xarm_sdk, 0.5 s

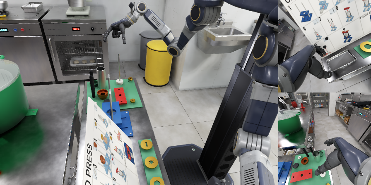R 477 -418 282, 27 55 -79, 90 -44 0, 96, tips 15 -12 123, 24 105 124, 6 106 125, -10 40 66, -21 39 60. L 396 462 60, -1 -19 -98, -100 1 0, 69, tips 15 -5 125, 24 -89 125, 6 -89 125, -10 -40 66, -22 -39 60. Base. Camera 532 580 643, -17 -79 -59, -98 18 4
right.set_servo_cartesian([476.9, -418.0, 281.7, 179.9, -37.6, 64.3])
right.set_gripper_position(850)
right.move_thumb(15.1, -12.3, 123.0)
right.move_index(23.9, 105.4, 124.3)
right.move_middle(6.1, 106.3, 125.3)
right.move_ring(-10.1, 40.2, 65.9)
right.move_little(-21.1, 39.0, 59.9)
left.set_servo_cartesian([396.2, 462.0, 60.4, 179.7, -11.1, -90.3])
left.set_gripper_position(609)
left.move_thumb(14.8, -4.9, 124.6)
left.move_index(24.0, -88.7, 125.5)
left.move_middle(6.0, -88.6, 125.4)
left.move_ring(-9.8, -40.4, 66.1)
left.move_little(-21.5, -39.0, 59.7)
base.move(0.0, 0.0, 0.0)

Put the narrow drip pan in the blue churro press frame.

right.set_servo_cartesian([476.6, -417.9, 282.0, 179.9, -37.6, 64.2])
right.move_thumb(14.9, -12.0, 123.1)
right.move_index(23.1, 105.6, 124.2)
right.move_middle(6.0, 106.3, 125.3)
right.move_ring(-10.7, 39.6, 66.4)
right.move_little(-20.8, 39.1, 59.8)
left.set_servo_cartesian([396.7, 459.0, 39.8, 179.7, -11.1, -89.8])
left.set_gripper_position(603)
left.move_thumb(15.4, -5.5, 124.2)
left.move_index(24.2, -87.9, 124.9)
left.move_middle(6.8, -88.5, 125.8)
left.move_ring(-9.9, -40.4, 66.2)
left.move_little(-21.3, -39.0, 59.7)
base.move(0.1, -0.1, 0.0)
